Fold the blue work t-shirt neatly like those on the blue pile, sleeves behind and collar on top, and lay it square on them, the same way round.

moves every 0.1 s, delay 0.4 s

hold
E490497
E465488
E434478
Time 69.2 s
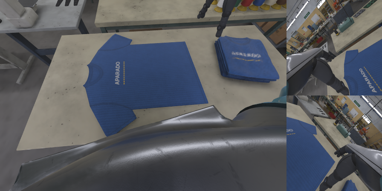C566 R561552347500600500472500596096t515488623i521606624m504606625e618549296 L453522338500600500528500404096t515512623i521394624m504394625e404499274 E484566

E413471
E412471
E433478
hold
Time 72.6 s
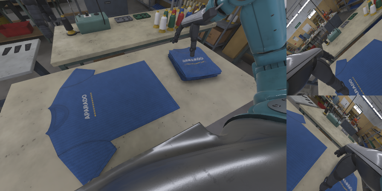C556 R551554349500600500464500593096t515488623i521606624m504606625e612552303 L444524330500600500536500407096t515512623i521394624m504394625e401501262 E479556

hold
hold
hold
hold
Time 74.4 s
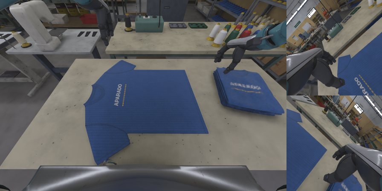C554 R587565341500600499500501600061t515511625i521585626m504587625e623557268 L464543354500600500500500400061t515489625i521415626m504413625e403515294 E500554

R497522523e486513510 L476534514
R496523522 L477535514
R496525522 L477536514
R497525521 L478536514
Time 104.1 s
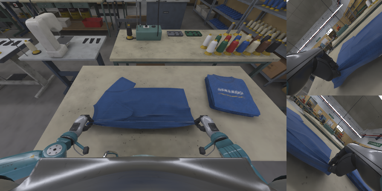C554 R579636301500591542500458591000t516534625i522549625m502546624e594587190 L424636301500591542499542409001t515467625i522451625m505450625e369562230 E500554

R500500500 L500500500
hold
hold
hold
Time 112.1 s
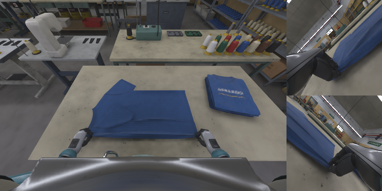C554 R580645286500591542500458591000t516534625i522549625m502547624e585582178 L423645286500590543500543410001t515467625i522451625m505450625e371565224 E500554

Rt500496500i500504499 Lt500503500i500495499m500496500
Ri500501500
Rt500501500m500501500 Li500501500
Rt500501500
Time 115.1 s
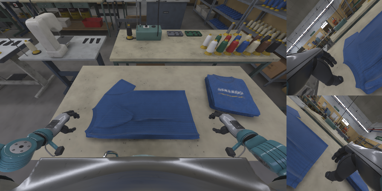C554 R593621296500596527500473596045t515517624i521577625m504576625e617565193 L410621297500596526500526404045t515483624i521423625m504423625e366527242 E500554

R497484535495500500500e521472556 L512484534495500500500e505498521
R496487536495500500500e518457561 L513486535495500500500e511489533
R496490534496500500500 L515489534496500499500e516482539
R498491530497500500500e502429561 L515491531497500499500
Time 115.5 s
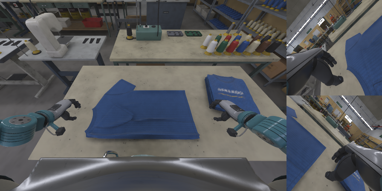C554 R593612308500598519500481598045t515517624i521577625m504576625e628560211 L412613309499598519500519402045t515483624i521423625m504423625e367521246 E500554

R497494524497500500500e494443549 L513493524498500499500
R495497518e491466535 L510495518499500499500
R497498511499500500500e495485517 L506497510499500500500
Re498495506
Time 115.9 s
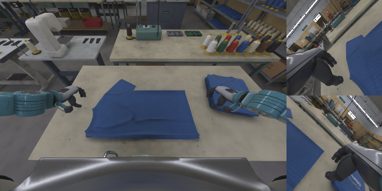C554 R592607322500599512501488599045t515517624i521577625m504576625e636542236 L417607323499599511500511401045t515483624i521423625m504423625e371517259 E500554

L500500500
hold
hold
hold
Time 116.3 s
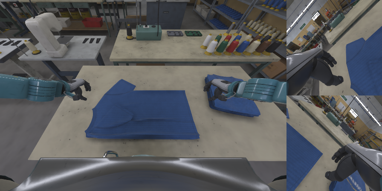C554 R591605330500600508501492600045t515517624i521577625m504576625e633525252 L422605331499600508500508400045t515483624i521423625m504423625e378511269 E500554

R500502500 L500501500e497506497
R500507500e500508501 L500507500e492519494
R500516500e501516501 L500516500e489532493
R499523501e501522502 L500523500e490537495
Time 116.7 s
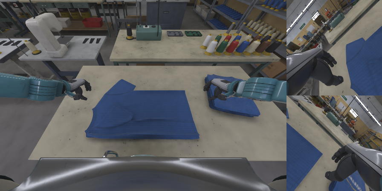C554 R591605330500600509501491600045t515517624i521577625m504576625e633525252 L422605331499600508500508400045t515483624i521423625m504423625e378511269 E500554

R500528501e501527502 L500527501e492538497
R500527501e502528501 L500528501e493536499
R500521500e502525499 L500521500e495528498
R500519499e502524498 L500519499e495526497
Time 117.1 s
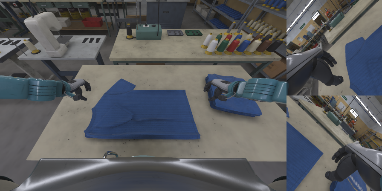C554 R591605329500600509501491600045t515517624i521577625m504576625e633525252 L422605330499600508500508400045t515483624i521423625m504423625e375516267 E500554

R500518499e503528496 L500519500e495527497
R500514500e503530493 L500514500e496524495
Re503521493 Le496516494
hold
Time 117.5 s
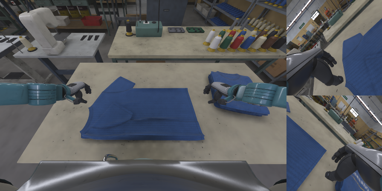C554 R591607326500600508501492600045t515517624i521577625m504576625e634527249 L422607327499600508500508400045t515483624i521423625m504423625e372521263 E500554

hold
L500501500
hold
R500501500
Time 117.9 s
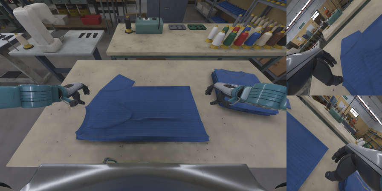C554 R591604323500600509501491600045t515517624i521577625m504576625e635530243 L422604324499600508500508400045t515483624i521423625m504423625e370522257 E500554

Le498508497
Le495515494
Le494518493
L500500500e497516491
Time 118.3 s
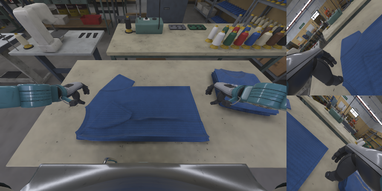C554 R591604323500600509501491600045t515517624i521577625m504576625e635530243 L422604324499600508500508400045t515483624i521423625m504423625e370523258 E500554

Le497515492
Le498514494
hold
Le499508496
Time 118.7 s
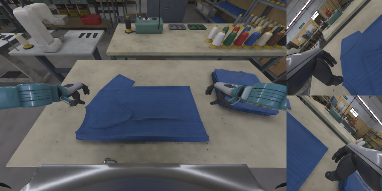C554 R591604323500600509500491600045t515517624i521577625m504576625e635530243 L422604324499600508500508400045t515483624i521423625m504423625e369527255 E500554

hold
hold
hold
hold
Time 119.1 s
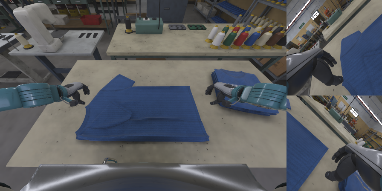C554 R591604323500600509501491600045t515517624i521577625m504576625e635530244 L422604324499600508500508400045t515483624i521423625m504423625e368533253 E500554

L499500500
L496499501501499500500
L490498502501498501500
L484497504501496502500
L479496505501495503500
L473495505502494504500
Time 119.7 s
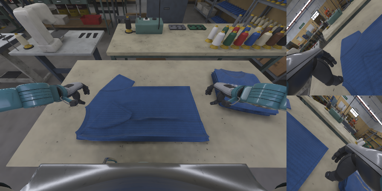C554 R591605323500600509501491600045t515517624i521577625m504576625e635530244 L422605324499600508500508400045t515483624i521423625m504423625e367534253 E500554

L468494504502492505500
L464493503502491505500
L461493502502490504500
L459493501502489504500
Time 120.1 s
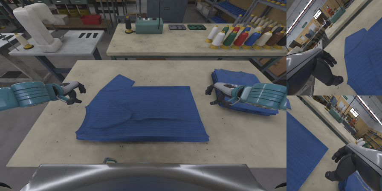C554 R591605323500600509501491600045t515517624i521577625m504576625e635530244 L416603326496599510504510401045t515483624i521423625m504423625e367535249 E500554

L459495499502488504500
L460497497501488503500e499510482
Re501502499 L462500495501488501500e500512483
L466504494500488500500
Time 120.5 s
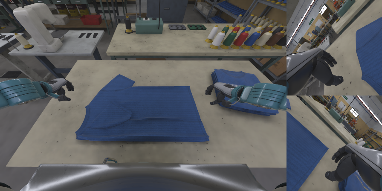C554 R591605323500600509501491600045t515517624i521577625m504576625e635530244 L400600327489599512516513402045t515483624i521423625m504423625e365536242 E500554

Re501497501 L471508495499489499500e504532486
L478512496499490497500e507544488
Re500500500 L486517500499491495500e510551493
L495524504498492492500e513553502
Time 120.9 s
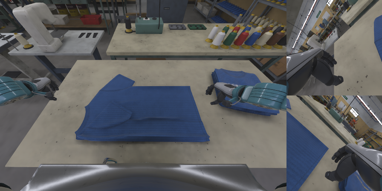C554 R591604323500600508501492600045t515517624i521577625m504576625e635530243 L383598326483598511533516407045t515483624i521423625m504423625e365539234 E500554

L506525509497496492500e514547509
L514520513497499492500e514537514
L521517517498501492500e515533519
L529515521498503493500e517531524
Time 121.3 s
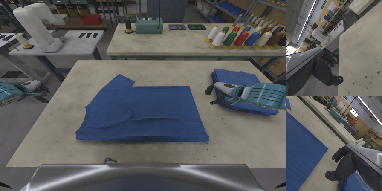C554 R591604324500600509500491600045t515517624i521577625m504576625e635530244 L373602324485599508546514412045t515483624i521423625m504423625e366551230 E500554

L536512525498505494500e518527529
L541506529498508494500e520522533
L545501530499510494500e521518536
L547496531500511496500e521513537
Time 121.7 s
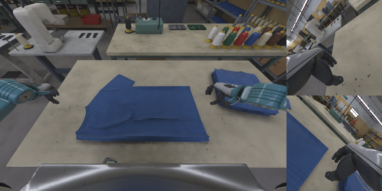C554 R591604323500600509501491600045t515517624i521577625m504576625e635531244 L379612329497600503550504414045t515483624i521423625m504423625e373569235 E500554

L548492530500511498500e521509538
L548487529500512499500e521503538
L547484527500512499500e521499536
L544481524501512500500e520496534
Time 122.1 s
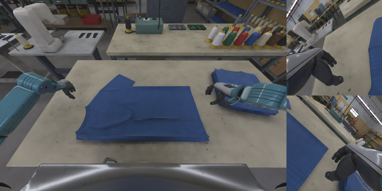C554 R591605323500600509501491600045t515517624i521577625m504576625e635530244 L396615340506600499540497409045t515483624i521423625m504423625e381579249 E500554

L541480521502511502500e518494530
L537481518502510503500e517493527
L532481515501509502500e515492524
L527483512501508502500e513492520
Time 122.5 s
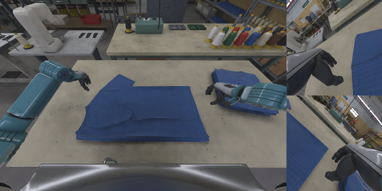C554 R591605323500600508501492600045t515517624i521577625m504576625e635530244 L417610353508600497524495403045t515483624i521423625m504423625e390581265 E500554

L522485509502507503500e511492516
L518488507501506502500e508493512
L513491505501504501500
L507495503501502501500
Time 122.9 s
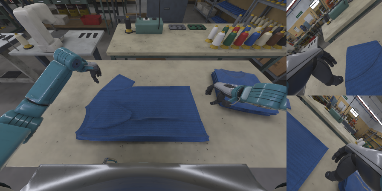C554 R591604323500600508501492600045t515517624i521577625m504576625e635531243 L433602361504600498509498400045t515483624i521423625m504423625e398578278 E500554

L503498501
hold
L500500500
hold
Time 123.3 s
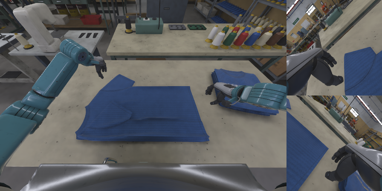C554 R591604323500600509501491600045t515517624i521577625m504576625e635531243 L440596364501600500500500400045t515483624i521423625m504423625e402575283 E500554

hold
R500500505 L501502504
R497501511499500500500 L504504509
R494503518498500500500 L507507515
R491505524498500500500 L509511519
R490507530497500500500 L510514523
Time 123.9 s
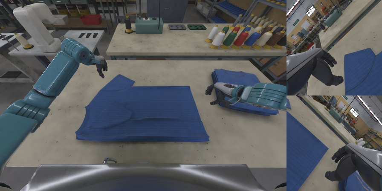C554 R591604323500600509501491600045t515517624i521577625m504576625e635531243 L441596364500600500500500400045t515483624i521423625m504423625e402575284 E500554

R489510534497500500500 L512518526500500500500
R488512536497500500500 L512521526
R488514536497499500500 L512522524
R489515534498499500500 L510523522
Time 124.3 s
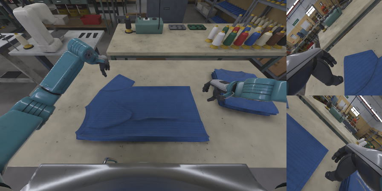C554 R589606330500600506501494600045t515517624i521577625m504576625e631522256 L444599370500600500500500400045t515483624i521423625m504423625e407574287 E500554

R491517533499500500500 L509525520
R493517529 L508524517
R494517524 L507522513
R495514518 L505518509
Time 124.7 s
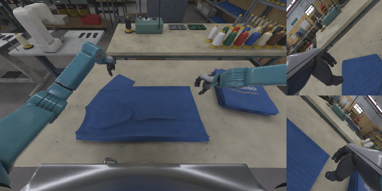C554 R584611345500600501500499600045t515517624i521577625m504576625e619517276 L449607380500600499500499400045t515483624i521423625m504423625e416573293 E500554

R497511513 L503514506
R498506507 L501508503
hold
R500500500
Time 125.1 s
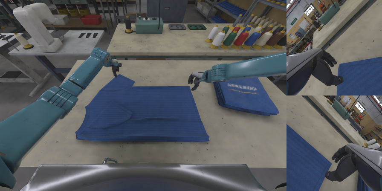C554 R580618358500600500500500600045t515517624i521577625m504576625e609521288 L452617388500600499500499400045t515483624i521423625m504423625e425572296 E500554

hold
hold
R500503500 L501503500
R500506500500500501500 L501506500
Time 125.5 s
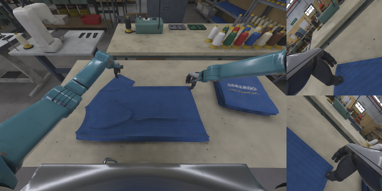C554 R579621361500600500500500600045t515517624i521577625m504576625e606524291 L453621389500600500500500400045t515483624i521423625m504423625e428572297 E500554

R501508500e497503503 L501508500
R501508500e493499505 L501508499
R500508500e491498506 L501508499
R500508500e491499506 L501508499
R500506500e493500505
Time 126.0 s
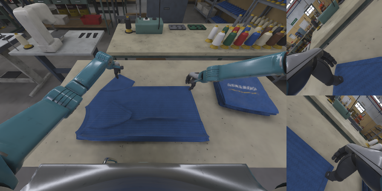C554 R579622361500600500500500600045t515517624i521577625m504576625e607525291 L453622389500600500500500400045t515483624i521423625m504423625e428572297 E500554

Re496500503 L500503500
hold
hold
hold
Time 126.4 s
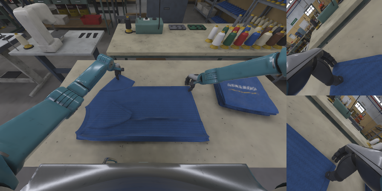C554 R579626361499600500500500600045t515517624i521577625m504576625e603525293 L454626389500600500500500400045t515483624i521423625m504423625e429573296 E500554

R500501500 L500501500
R500502500 L500502500
R500503500 L500503500
R500503500 L500503500
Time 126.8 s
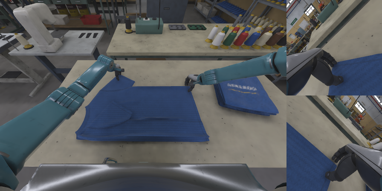C554 R579627361499600500500500600045t515517624i521577625m504576625e602525294 L454627389500600500500500400045t515483624i521423625m504423625e430573296 E500554

R501503500 L500503500
hold
L500504500
R500503500
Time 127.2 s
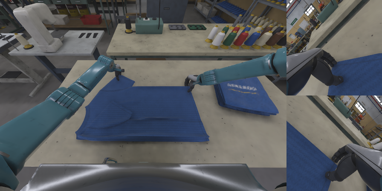C554 R579627361499600500500500600045t515517624i521577625m504576625e602526294 L454627389500600500500500400045t515483624i521423625m504423625e430573296 E500554

hold
hold
hold
R500502500 Lt500499500
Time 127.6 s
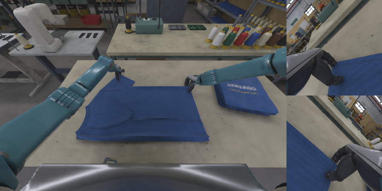C554 R579628362499600500500500600044t515517624i521577625m504576625e602526294 L454627390500600500500500400045t515484624i521424625m504424625e430573297 E500554

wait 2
Re495498503 Lt501499500i501499501
Rt500504500i500496500m500496500 Lt500495500i500504500m500504500
Rt500505500i500495500m500495500 Li500505500m500505500
Ri500495500 L500504499t500495500i500506500m500505500
Rt500504500i500495500m500495500 Lt500495500i500505500m500505500
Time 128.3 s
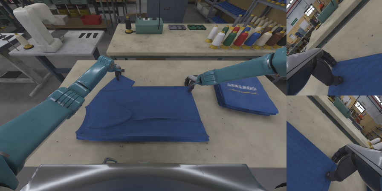C554 R579628361499600500500500600044t515517624i521577625m504576625e602525295 L454627390500600500500500400045t515484624i521424625m504424625e430573297 E500554

Rt500504500i500495500m500495500 Lt500495500i500505500m500505500
Rt500504500i500495500 Lt500495500i500506500m500505500
Rt500505500i500495500m500495500 Lt500494500i500505500m500505500
Rt500505500i500495500m500496500 Lt500494500i500506500m500505500
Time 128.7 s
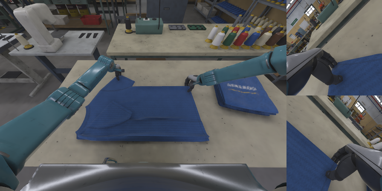C554 R579628361499600500500500600037t515520624i521571625m504572625e600524295 L454627390500600501500501400037t515480625i521429626m504429625e430573297 E500554

R500503501t500506500i500495500m500495500 Lt500494500i500506500m500505500
Rt500506500i500495500m500495500 Lt500493500i500506500m500505500
Rt500506500i500495500m500495500 L499503500t500493499i500506500m500505500
Rt500507500i500495500m500495500 Lt500492499i500506500m500505500
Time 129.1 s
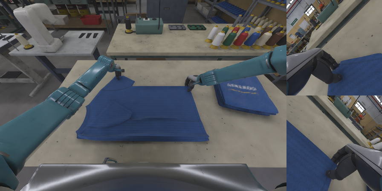C554 R579627361499600500500500600028t515522625i521565625m504566625e600524295 L454627390500600500500500400026t515476625i521435626m504435625e430573297 E500554

Rt500507499i500495500m500495500 L500504500t500493499i500506499m500505500
Rt500508499i500494500m500495500 Lt500494500i500507500m500505500
Rt500503499i500494500m500495500 Lt500495500i500506500m500505500
Ri500493500m500494500 Lt500495500i500506499m500505500
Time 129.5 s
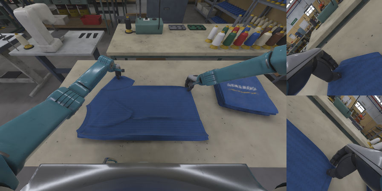C554 R579627362499600500500500600019t515526625i521559626m504560625e600524296 L454627390500600500500500400014t515470625i521442626m504441625e430573297 E500554

Ri500493499m500494500 Lt500493499i500506498m500505500
Ri500494498m500494499 Lt501497499m500505499
Rt501505499m500498499 Lt501493498m500502499
Rt502516496i499491496m500497497 Lt502482494i498511496m500504497
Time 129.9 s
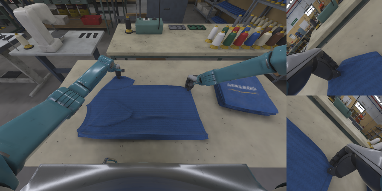C554 R579627362499600500500500600009t515530625i521553626m504554626e600524295 L454627390500600500500500400003t515465625i521448626m504447625e430573297 E500554

Rt503526491i498486493m500494496 Lt503472488i497517492m500507495
Rt503528489i497483492m501492496 Lt504468486i497521490m501509495
hold
Rt503527489i497482491m501492496
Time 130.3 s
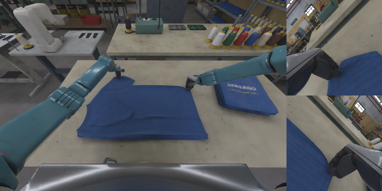C554 R579628362499600500500500600003t515531624i521547625m504549625e600524295 L454627390500600500500500400000t515465625i522450626m504450625e430573297 E500554

Rt503529488i497482490m500491495 Lt504468486
R500504500 Lm499509495
hold
R500503499m497491495
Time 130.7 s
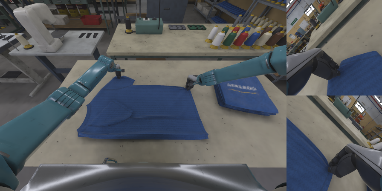C554 R579628362499600500500500600000t515533624i521546624m506548625e600524295 L454627390500600500500500400000t514464625i522450625m505450625e430573297 E500554

hold
hold
L499504500
hold
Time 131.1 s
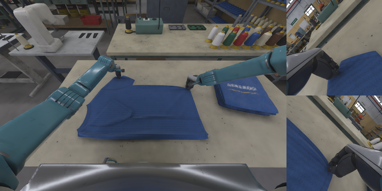C554 R579628362499600500500500600000t515534624i521547624m508548625e600525295 L454627390500600500500500400000t514463625i522451625m503451625e430573297 E500554

R501504500
hold
hold
R500503500
hold
hold
L499503500
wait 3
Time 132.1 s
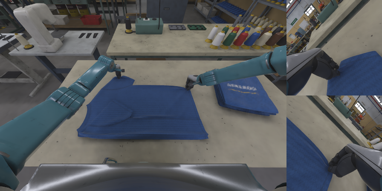C554 R579628362499600500500500600000t515534624i521547624m505547624e600525295 L454627389500600500500500400000t513463625i522451625m503451625e430573297 E500554

R501502500 L499500499
R501501499 L499496497
R500498499 L499490496
R500495498 L499485495
R500493498 L500481493
R501492497500501500500 L500479491
R500491497 L500479489
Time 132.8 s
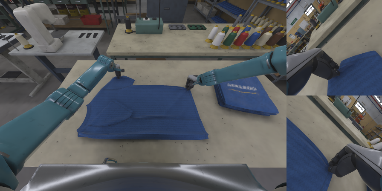C554 R579627361499600500500500600000t515534624i521547624m505547624e601524295 L454626388500600500500500400000t513463625i522451625m503451625e429574296 E500554

R500491496 L500480488
R500492496500500499500 L500480488
R500493496 L500480488500500500500
R500493495501500500500 L500481486501500500500
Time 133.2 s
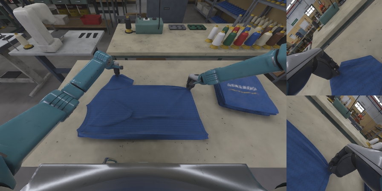C554 R579624360499600500501500600000t515534624i521547624m505547624e601522294 L454618385500600500500500400000t513463625i522451625m503451625e425575294 E500554

R500493495502500500500 L499482484501500500500
R500492494502500500500 L500482483501500500500
R500493494502500500500 L500482483501500500500
R500494494502500500500 L500483482501500500500
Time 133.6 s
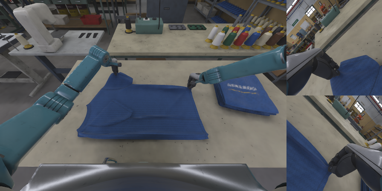C554 R579621358500600500501500600000t515534624i521547624m505547624e602518293 L454609380500600501500501400000t513463625i522451625m503451625e420576292 E500554

R500494493502500500500 L500484481501500500500
R500495492502500500500 L500486480501500500500
R500496492502500500500 L500488480501500500500
R500496493502500500500 L500491479501500500500e488501493
